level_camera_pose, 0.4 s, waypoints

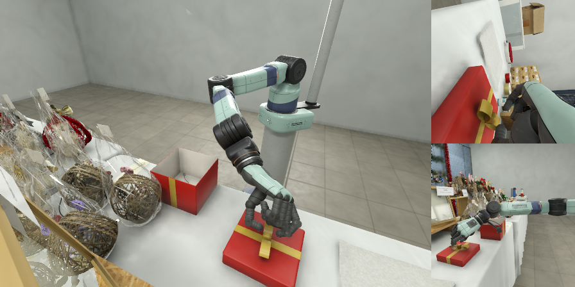R 115 367 277, -19 73 -66, 87 -19 -46, 14, tips 18 26 106, 18 68 108, 7 43 74, -10 40 66, -21 39 59. Camera 426, 1 50 87, 100 -3 0
R529592319481573434587481454014t500500500i500500500m500500500r500500500l500500500

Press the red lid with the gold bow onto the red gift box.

R529597319481573434587481454015t500500501l501500501
